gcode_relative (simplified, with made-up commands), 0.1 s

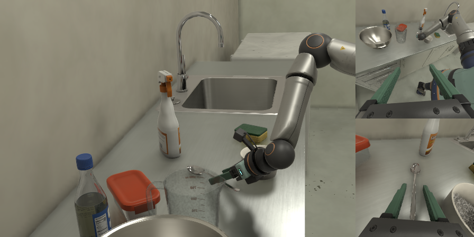R 382 -609 933, 18 -82 -55, -97 -25 5, 45. L 333 42 1248, 8 -79 -61, -92 -29 25, 80. Camera 954 246 1499, -44 -83 -36, -87 49 -7

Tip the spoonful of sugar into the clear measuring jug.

T1 G91 G1 X-1.3 Y5.8 Z16.4 A0.0 B0.0 C0.0 S47.9
